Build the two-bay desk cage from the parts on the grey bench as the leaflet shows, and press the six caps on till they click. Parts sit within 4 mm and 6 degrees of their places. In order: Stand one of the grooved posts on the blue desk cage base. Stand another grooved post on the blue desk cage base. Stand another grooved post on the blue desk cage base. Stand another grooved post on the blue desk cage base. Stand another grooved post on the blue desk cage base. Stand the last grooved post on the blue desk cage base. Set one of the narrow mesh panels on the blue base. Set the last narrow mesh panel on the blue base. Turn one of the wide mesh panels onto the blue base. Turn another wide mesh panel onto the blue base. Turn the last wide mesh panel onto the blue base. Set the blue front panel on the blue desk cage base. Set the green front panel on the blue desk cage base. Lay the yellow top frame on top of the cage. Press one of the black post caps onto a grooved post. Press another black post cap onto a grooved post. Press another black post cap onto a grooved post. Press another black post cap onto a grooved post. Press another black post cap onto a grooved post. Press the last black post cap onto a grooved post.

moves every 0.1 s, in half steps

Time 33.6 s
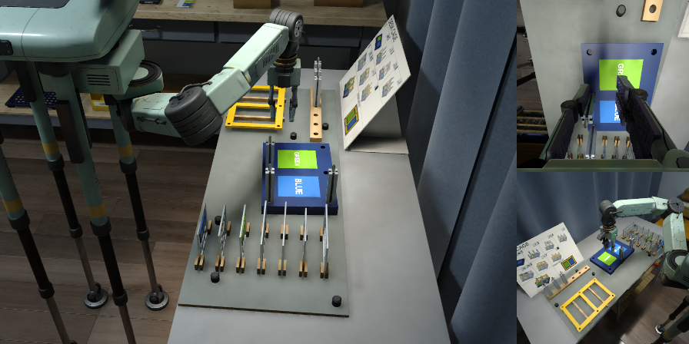C538 R518688558500600500600500497038e469644485

R544494599e586502571
R542496599502502498500e584512573
R545500601
R545500601502502498500
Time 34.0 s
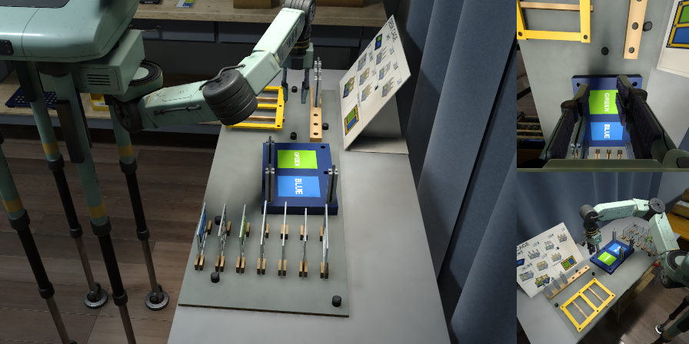C538 R526688577499600499600501495038e487644502

R545500601502504498500
R544500599
R544500597500502498500
R544504599
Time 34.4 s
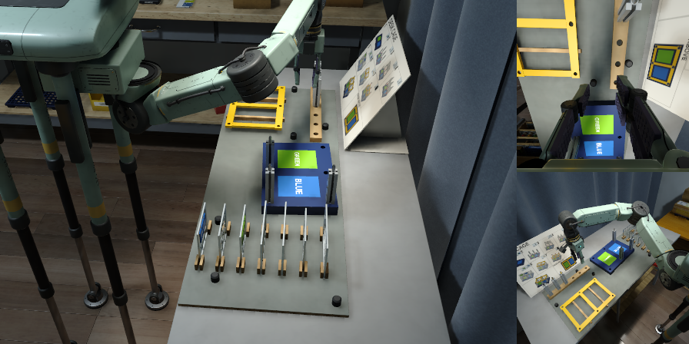C538 R537687602499600500600501493038e498643523

R544508597502502498500
R542514591502502498500
R537520581
R530528566500502498500
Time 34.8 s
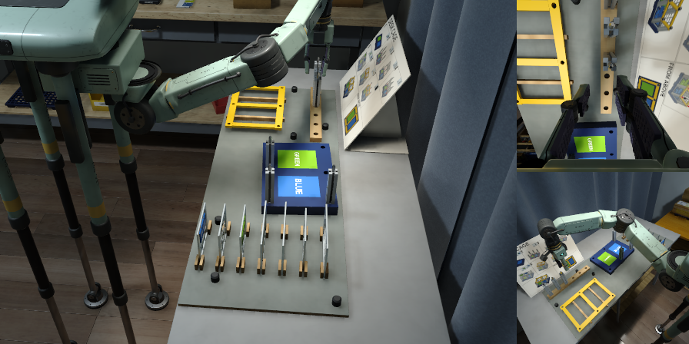C538 R546690622499600500600501492038e504646544

R519540537
R509552515502500498500
R504556502
R502556498
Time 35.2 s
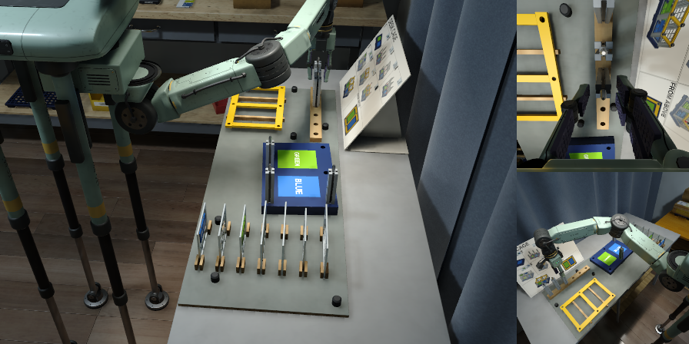C538 R548700628500600500600500491038e507651549

R500544498
R500526500
hold
hold
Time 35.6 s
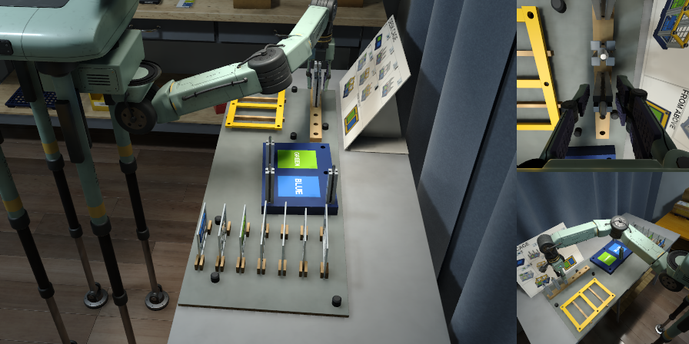C538 R548707628500600500600500491038e508654547

hold
hold
hold
R500500498
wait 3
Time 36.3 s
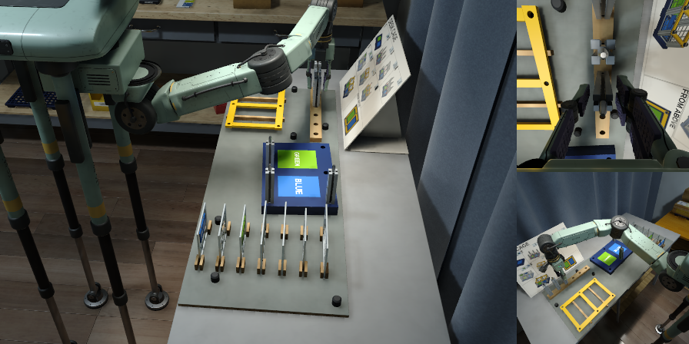C538 R548707627500600500600500491038e508653547

R500502500500500500475
hold
hold
hold
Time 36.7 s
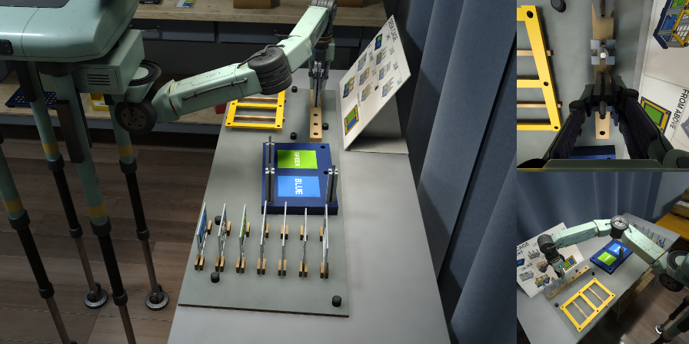C538 R548707627500600500600500491022e508654547

hold
hold
hold
R500488500
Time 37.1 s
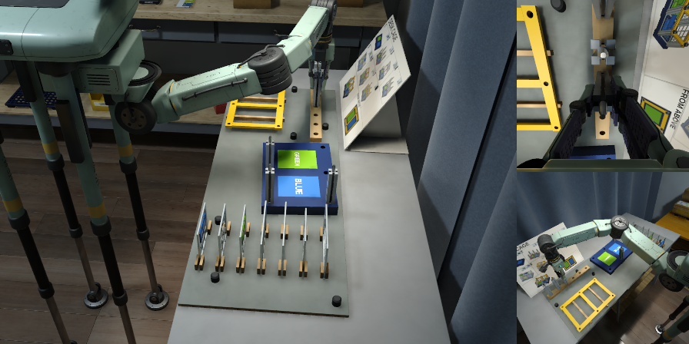C538 R548707627500600500600500491021e508654547

R500474500
R500464500
R500466500
R500478500
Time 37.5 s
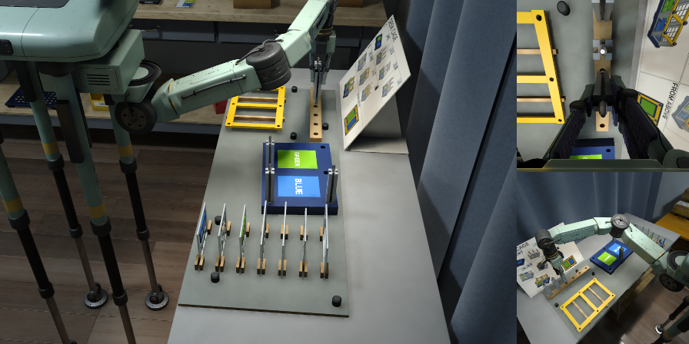C538 R548700627500600500600500491021e507651548

hold
hold
hold
R501494488
R500490472
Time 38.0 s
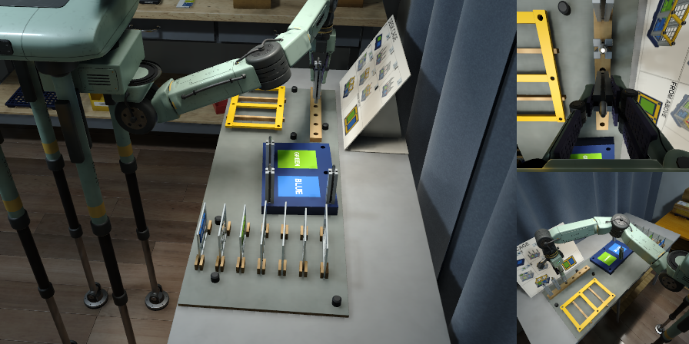C538 R549699626500600500600500491021e507650547

R500488446
R500490422500498502500
R498492408500498502500
R498492402
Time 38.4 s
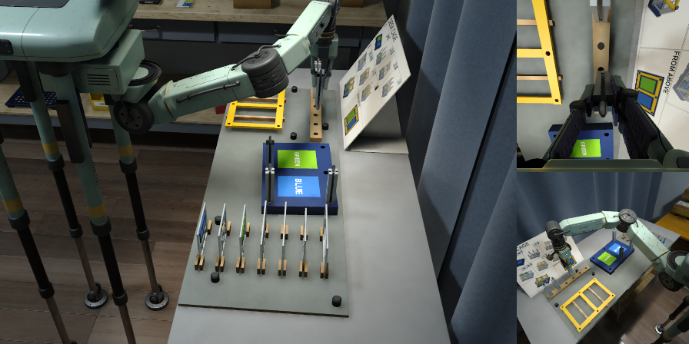C538 R548697611500600501600500492021e504649533

R498494402498498502500
R500496400
R500496398500498500500
R498496398500498500500
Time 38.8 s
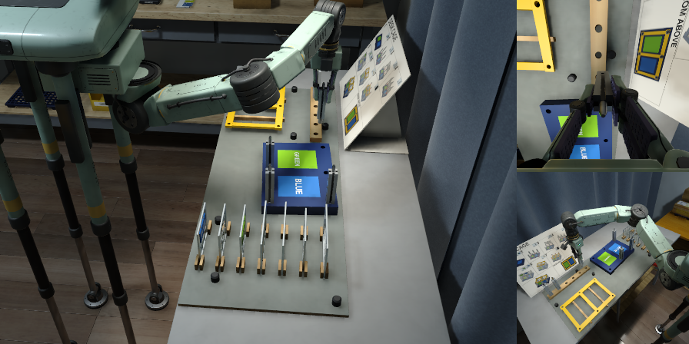C538 R548696589500600501600500494021e497648515

R498496398
R500496402498498502500
R500498400
R500498398500498502500
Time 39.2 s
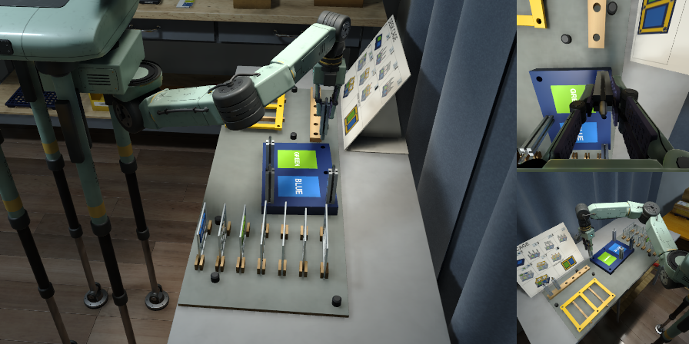C538 R548695569500600500600500495021e488649500

R498498402
R500500402498498500500
R499502412498498500500
R500504424
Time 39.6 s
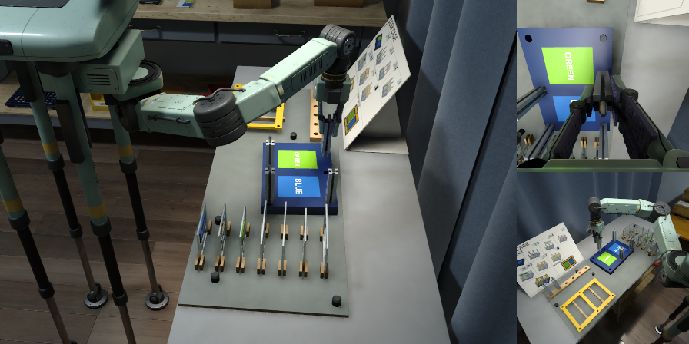C538 R547695545499600500600501497021e479652488

R499504442
R501506458
R500510476500498500500
R499512492
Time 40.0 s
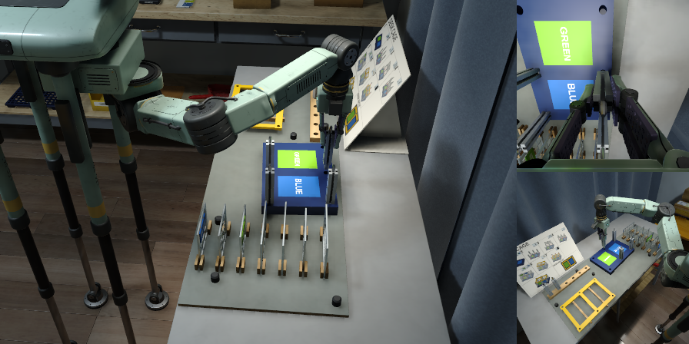C538 R547697535499600500600501497021e475654484

R500508500
hold
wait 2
R500500500
R500504500500500498500
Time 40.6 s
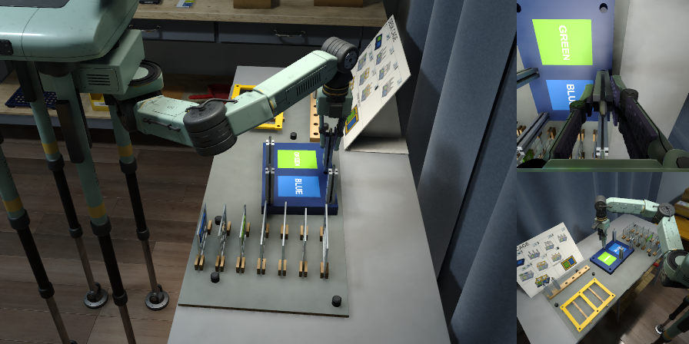C538 R547698535499600500600501498021e475654484

R500506500
R500508500
R500510500
R498512500
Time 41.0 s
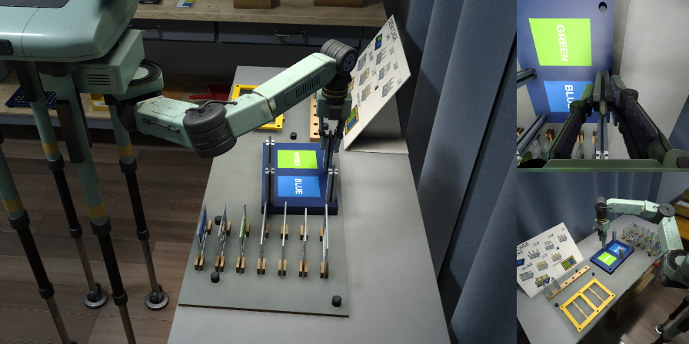C538 R547700535500600500600500498021e475655483

R498510500
R500510500
R500510500
R500510500
